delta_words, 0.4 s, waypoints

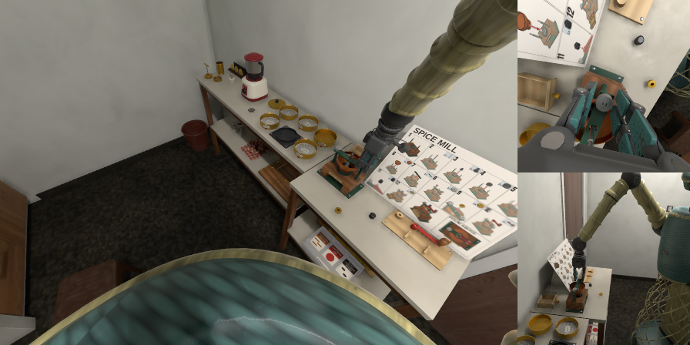R 417 570 520, -1 100 1, -77 0 -64, 35. Camera 730, 0 77 64, 100 0 0

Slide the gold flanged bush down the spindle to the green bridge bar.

R left 2 up 16 near 2 tipaway 0
